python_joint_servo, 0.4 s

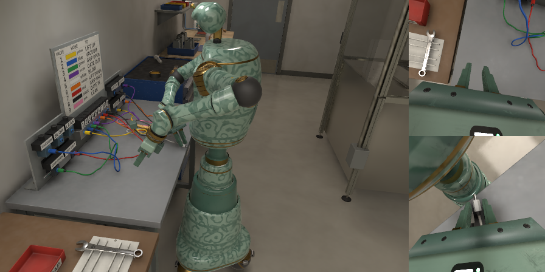R joints 59 19 -103 108 100 -77 -44, 185 8 24, -46 22 -86, 45 89 -1, 25. L joints 69 126 -94 138 81 -41 31, 256 482 203, 50 0 -87, 0 -100 0, 26. Torso joints 422. Base. Camera -81 1394 827, 10 -88 -47, -99 -14 5
right.servo_j([1.025, 0.338, -1.792, 1.887, 1.754, -1.348, -0.765])
right.gripper.move(0.025)
left.servo_j([1.209, 2.197, -1.638, 2.401, 1.412, -0.708, 0.541])
left.gripper.move(0.026)
torso.move(0.422)
base.move(0.000, 0.000, 0.000)

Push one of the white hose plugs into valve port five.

right.servo_j([1.101, 0.361, -1.774, 1.985, 1.807, -1.376, -0.694])
